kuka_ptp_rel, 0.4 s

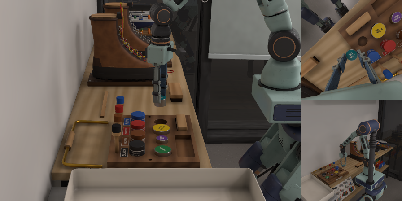R joints 16 21 22 116 -11 45 36, 449 21 106, 0 -1 -100, 39 92 -1, 42. Torso joints 330. Base. Camera 512 1558 687, -2 -93 -37, -100 2 1

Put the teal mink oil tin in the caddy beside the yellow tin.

PTP_REL {A1 -7.79, A2 3.09, A3 -0.01, A4 -0.21, A5 -2.08, A6 -2.51, A7 9.26}
GRIP(34.2)
